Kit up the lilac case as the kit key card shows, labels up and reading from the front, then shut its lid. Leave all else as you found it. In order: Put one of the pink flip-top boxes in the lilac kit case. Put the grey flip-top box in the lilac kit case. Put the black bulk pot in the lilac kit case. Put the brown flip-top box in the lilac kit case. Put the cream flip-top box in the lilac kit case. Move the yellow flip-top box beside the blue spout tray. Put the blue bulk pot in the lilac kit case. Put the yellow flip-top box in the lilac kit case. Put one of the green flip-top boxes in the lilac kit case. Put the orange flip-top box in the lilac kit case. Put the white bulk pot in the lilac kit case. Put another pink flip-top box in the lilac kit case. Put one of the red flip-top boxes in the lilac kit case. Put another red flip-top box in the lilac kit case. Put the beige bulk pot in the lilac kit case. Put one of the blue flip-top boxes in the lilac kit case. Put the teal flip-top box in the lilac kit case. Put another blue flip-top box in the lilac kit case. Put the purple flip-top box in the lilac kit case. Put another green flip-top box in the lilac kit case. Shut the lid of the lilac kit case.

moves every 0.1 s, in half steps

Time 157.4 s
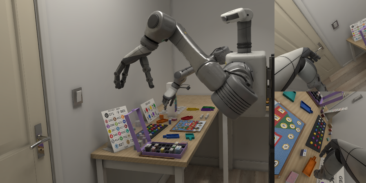C509 R550620815488588545424521438029t513519634i517583636m507547580r489543571e641530772 L497538531500600500593500463104t509510633i525388635m507387635r489387631e568544473

R480500561509558503500e468500500
R479510566509556508500
R479522570508554510500
R477528571507552515500
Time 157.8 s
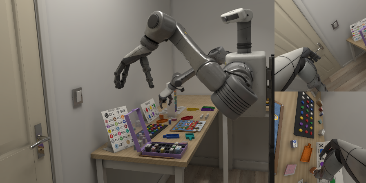C509 R546622829505586551405520475029t513519634i517583636m507547580r489543571e634532772 L497538531500600500593500463104t509510633i525388635m507387635r489387631e568544473

R477536571509548520500
R478540566511544522500
R481540559511536522500
R485538549511530522500
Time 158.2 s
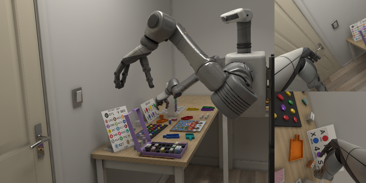C509 R540630842509584553400507507029t513519634i517583636m507547580r489543571e628547772 L497538531500600500593500463104t509510633i525388635m507387635r489387631e569544473

R491536537512522517500
R495534525510516511500
R501522515
hold
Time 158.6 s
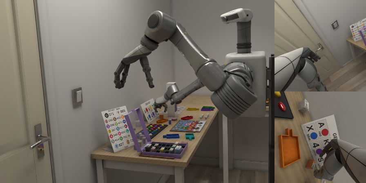C509 R538636847508582556402497519029t513519634i517583636m507547580r489543571e626561770 L497538531500600500593500463104t509510633i525388635m507387635r489387631e568544473

hold
hold
R502512508500498500500
R504524513500494500500
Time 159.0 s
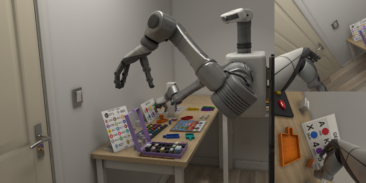C509 R539637848508582557402497519029t513519634i517583636m507547580r489543571e625562769 L497538531500600500593500463104t509510633i525388635m507387635r489387631e568544473

R503528510
R503524503
R501520497
R504512499
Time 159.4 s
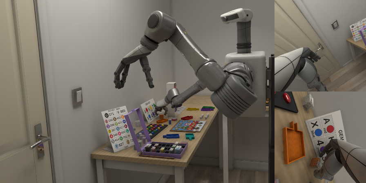C509 R539643850507582557401497516029t513519634i517583636m507547580r489543571e622566768 L497538531500600500593500463104t509510633i525388635m507387635r489387631e568544473

hold
hold
hold
Rt501504500i500495499
Rt501506500i500494499
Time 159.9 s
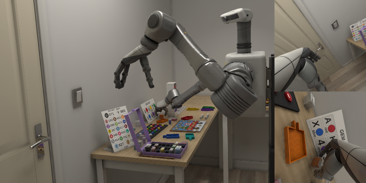C509 R539644850507582557401497516028t514520634i517582636m507547580r489543571e622567768 L497538531500600500593500463104t509510633i525388635m507387635r489387631e568544473

hold
Rt501504500i500496500
Rt501503500
Rt501503500i500497500
Rt499500500i499500500
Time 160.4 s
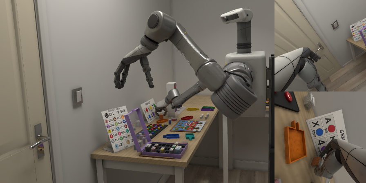C509 R539644850507582557401497516019t515526634i517576635m507547580r489543571e622567768 L497538531500600500593500463104t509510633i525388635m507387635r489387631e568544473

Rt500504499i500495499m500500499r500500499
Rt500509498i501491498m500500497r500500497
Rt501512497i502488497m500500496
R502494499t500511498r500500497
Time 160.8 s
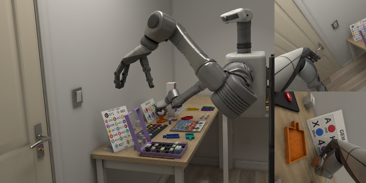C509 R539644850507582557401497516017t515527634i517574635m507547578r489543569e622567768 L497538531500600500593500463104t509510633i525388635m507387635r489387631e568544473

R502486499t500512498i501489498m500500497r500500497
R501474497t501511498m500500497r500500497
R501464497t501511498m500500497r500500497
R504468499t500511497m500500497r500501497
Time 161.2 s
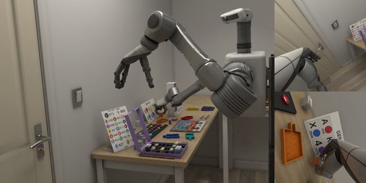C509 R539639850507582557401497517017t515528634i516574635m507547574r489543565e624563769 L497538531500600500593500463104t509510633i525388635m507387635r489387631e568544473

Rt501511497m500500497r500501497
R502494499t501511497m500500497r500501497
Rt501511497m500500497
Rt501511497m500501498r500501498
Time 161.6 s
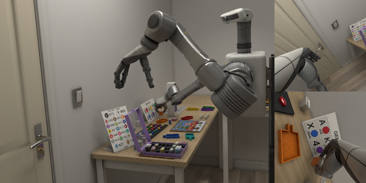C509 R539638850507582557401497516017t515528634i516574635m507547570r489544562e624562769 L497538531500600500593500463104t509510633i525388635m507387635r489387631e568544473

R503496482500496500500t501511498m500501498
R501492453503488501500t500511498m500501499r500502499
R500492422505480503500t500511498m500501499
R500492397506474504500t501511497
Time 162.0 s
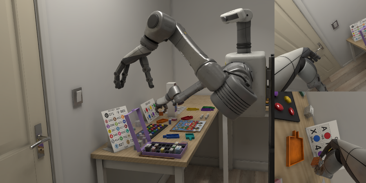C509 R538637841502581559400496509017t515528634i516574635m507548568r489546560e632561770 L497538531500600500593500462104t509510633i525388635m507387635r489387631e568544473

R497492381506472504500t501511497
R496492373504470505500t501511497
R496494373504470505500t500511498
R496496371504470505500t500511498e539508496
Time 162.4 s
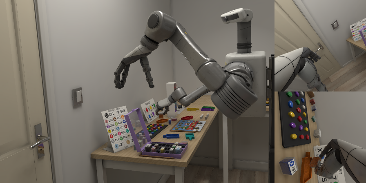C509 R536635815487578561401493487017t515528634i516574635m507549568r489547560e646563770 L497538531500600500593500463104t509510633i525388635m507387635r489387631e568544473

R494494372504470505500t500511498e532506496
R494494372502470506500t500511497e528508495
R496496371502470506500t500511497
R494494372502470506500t500511497
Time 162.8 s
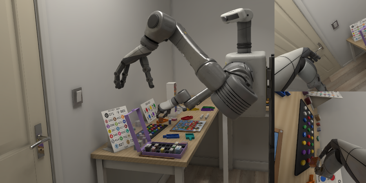C509 R534634788471575559406491467017t515528634i516574635m507549568r489547560e653565769 L497538531500600500593500463104t509510633i525388635m507387635r489387631e568544473

R494496372502472506500t500511497
R494494372501472504500t500511498
R494494372501472504500t500511498
R494494373502472506500t500511498
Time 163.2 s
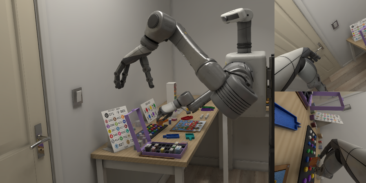C509 R532632761457573553415489448018t515528634i516574635m507549568r489547560e654569767 L497538531500600500593500463104t509510633i525388635m507387635r489387631e568544473

R495496375500470506500t500511497
R495496375499470504500t500511497
R494494373499472504500t500511497e469522495
R495494375499472504500t500511497e462524494
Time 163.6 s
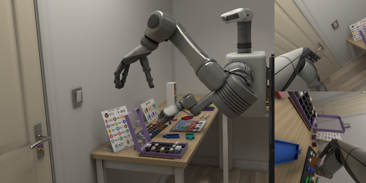C509 R530632737446571545427486433017t515528634i516574635m507549568r489547560e650575766 L497538531500600500593500463104t509510633i525388635m507387635r489387631e568544473

R493494376499472504500t500511498e460528492
R493496376499470504500t500511498e455530492
R496496377499470504500t500511498e450530489
R496496379497470505500t500511497e445530486
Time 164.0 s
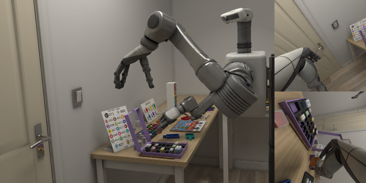C509 R528631706434568532445485418018t515528634i516574635m507549568r489547560e641581764 L497538531500600500593500463104t509510633i525388635m507387635r489387631e568544473

R495494388497472505500t500511497
R496496404499476504500t500511497
R498502425499480503500t500511498
R502512449498486501500t500511498
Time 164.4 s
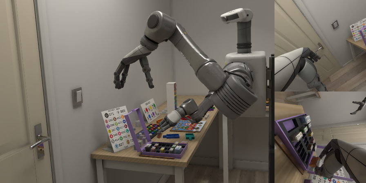C509 R526631685428566519460483410017t515528634i516574635m507549568r489547560e630587760 L497538531500600500593500463104t509510633i525388635m507387635r489387631e568544473

R501512472498490501500t500511498
R503506489t500511497
Rt500511497
Rt500511497
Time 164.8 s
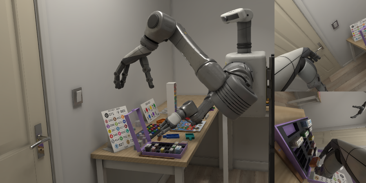C509 R526632681427566515464482408017t515528634i516574635m507549568r489547560e629589759 L497538531500600500593500463104t509510633i525388635m507387635r489387631e568544473

Rt500511498
Rt500511498
Rt500511498
R501500504t500511497
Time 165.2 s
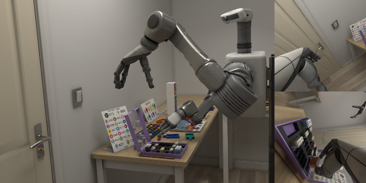C509 R526632681427566515464482408018t515528634i516574635m507549568r489547560e629589759 L497538531500600500593500463104t509510633i525388635m507387635r489387631e568544473

R502500506t500511497
Rt500511497
R503498501t500511498i502488497
Rt500511498
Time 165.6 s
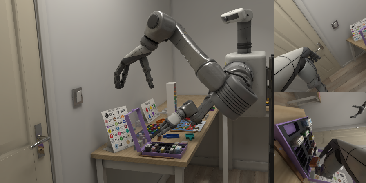C509 R526633681427566515464482408018t515528634i517574635m507549568r489547560e629589759 L497538531500600500593500463104t509510633i525388635m507387635r489387631e568544473

Rt500511498
R503490501494494494500t500511497i501489497
R503486503489488487500t500511497
R504500505492492490500t500512497
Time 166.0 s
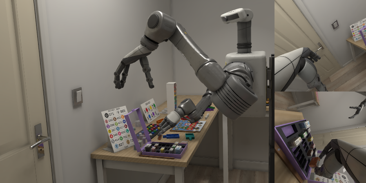C509 R526631681430571509468480407018t515527634i517573635m507549568r489547560e627584762 L497538531500600500593500463104t509510633i525388635m507387635r489387631e568544473

R503518503t500512498
R503524501t500512498
R502520499t500512498
R502518499t500512497
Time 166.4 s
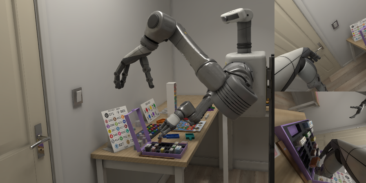C509 R526636681430571508468479408018t515527634i516573635m507549568r489547560e628586761 L497538531500600500593500463104t509510633i525388635m507387635r489387631e568544473

R502514499t500512497
R503508501t500512497
R503506503t500512497
R508502504t500511497
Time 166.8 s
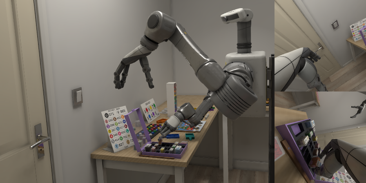C509 R526638681430571508468480408018t515527634i516574635m507549568r489547560e629588760 L497538531500600500593500463104t509510633i525388635m507387635r489387631e568544473

R509500503499500498500t500511497
R507500502501500496500t500511497
R500502500501500491500t500511498
R493506498504500480500t500510498
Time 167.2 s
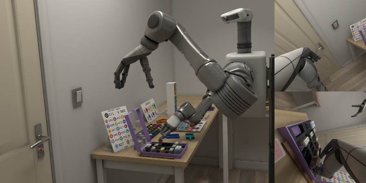C509 R527639681434575509467482407017t515528634i516574635m507549568r489547560e627586761 L497538531500600500593500463104t509510633i525388635m507387635r489387631e568544473

R487508498505500471500t500510498
R485508499506500468500t500511498
R487506498506500473500t500511498
R495502497503500482500t500511498
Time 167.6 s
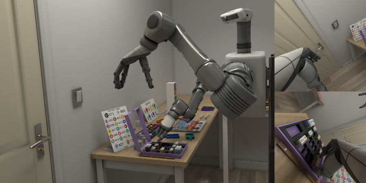C509 R524641681450586512464493407018t515528634i516574635m507549568r489547560e610572763 L497539531500600500593500463104t509510633i525388635m507387635r489387631e568544473

R502500499t500511497
Rt500511497
Rt500511497
Rt500508498i502492498
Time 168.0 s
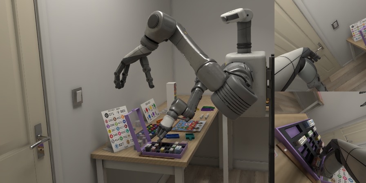C509 R524641681452587512464493407018t515528634i516574635m507549568r489547560e608570763 L497538531500600500593500463104t509510633i525388635m507387635r489387631e568544473

Rt500503500i501497500
R502496499t500499500i500501500
R503496501
Rt500499500i500501500
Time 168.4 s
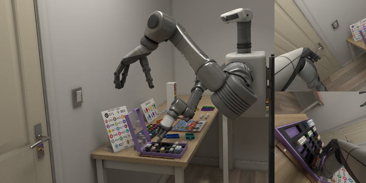C509 R524641681452587512464493407020t515526634i516576635m507549568r489547560e607570763 L497538531500600500593500463104t509510633i525388635m507387635r489387631e568544473

Ri500501500
R503494501t500498500i500502500
R503488501t500499500
R503482501t500498500m500499503r500499503
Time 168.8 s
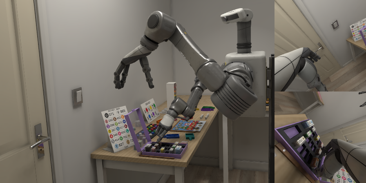C509 R524640681452587512464493407022t514525634i516578635m507549568r489547560e607569763 L497538531500600500593500463104t509510633i525388635m507387635r489387631e568544473

R503468501m500498507r500498506
R506450500502500499500m500498508r500497507e484448508
R521422501508504493500t500499500m500499508r500498507e477412512
R538404506515510482500i500501500m500500506r500499505e470380510
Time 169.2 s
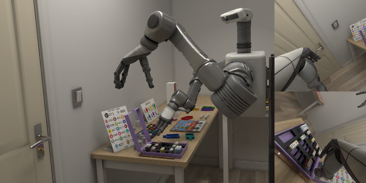C509 R525630681453587515463496407022t514524634i516578635m507546576r489544568e605558765 L497538531500600500593500463104t509510633i525388635m507387635r489387631e569544473

R542414532524518469500e463358502
R536438564532526458500r500500502e461350490
R512468595534530455500
R489492613531528458500
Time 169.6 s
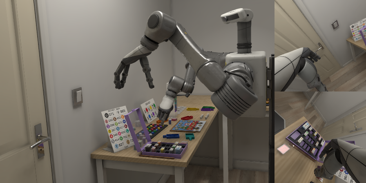C509 R532616697485590541450529418023t514523634i516579635m507546580r489543571e599530764 L497538531500600500593500463104t509510633i525388635m507387635r489387631e568544473

R470506621524526465500
R460512623520524472500
R456518622515520480500
R453520619510518486500
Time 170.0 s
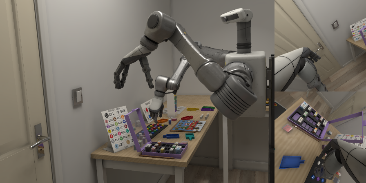C509 R525620724509585552445548432023t514523634i516579635m507546580r489543571e595520760 L497538531500600500593500463104t509510633i525388635m507387635r489387631e568544473

R451522619508516493500e480500490
R449522620506516498500e483508493
R449520620503514503500
R450520617501512508500
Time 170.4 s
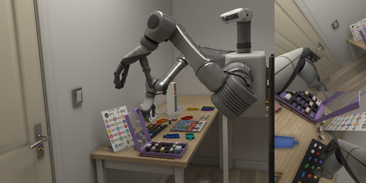C509 R514624748516583553438550439023t514523634i516579635m507546580r489543571e592522759 L497538531500600500593500463104t509510633i525388635m507387635r489387631e569544473

R451520619501510515500
R451520621498510520500
R456518622496508527500
R458516621497506535500e514546512
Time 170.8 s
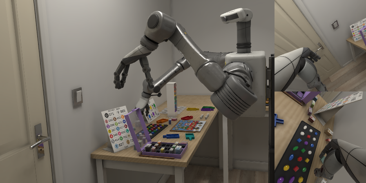C509 R503628773507587549427538443023t514523634i516579635m507546580r489543571e592530761 L497538531500600500593500463104t509510633i525388635m507387635r489387631e569544473

R462516622495504544500e523548513
R469514617495504550500
R480512599496502552500
R490514579499500547500
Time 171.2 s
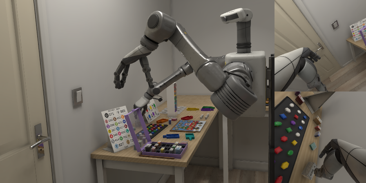C509 R496631795479586546418510443023t514523634i516579635m507546580r489543571e599540764 L497538531500600500593500463104t509510633i525388635m507387635r489387631e569544473

R499520555499500536500
R503524535500500525500
R503518516501500515500
R504506505502502506500
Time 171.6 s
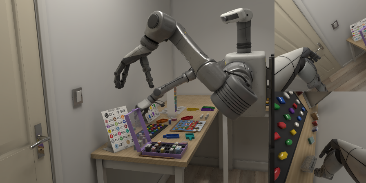C509 R495635801466582545418497443023t514523634i516579635m507546580r489543571e604552766 L497538531500600500593500463104t509510633i525388635m507387635r489387631e569544473

hold
hold
R502502499500498500500t500497500i500502500
Rt499494500i500506500
